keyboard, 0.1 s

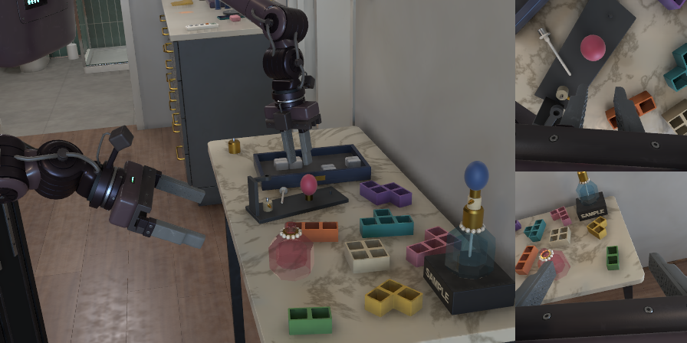R -115 440 874, 88 45 11, 7 12 -99, 110. L 62 530 1306, 13 99 -5, 79 -13 -60, 30. Base. Camera 657, -2 39 92, 100 5 0

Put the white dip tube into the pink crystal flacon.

R> d7 f16 w19 q3 l3 L> a8 f10 w22 q7 j2 x2
